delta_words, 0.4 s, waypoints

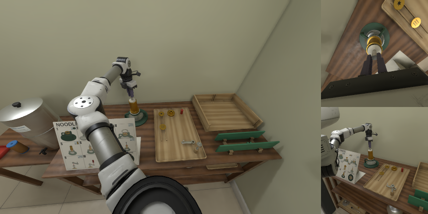R -210 459 613, 0 100 0, 81 0 -58, 15. Base. Camera 704, 0 69 73, 100 0 0

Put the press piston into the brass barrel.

R right 1 down 15 tipaway 0 close 15 B500500500
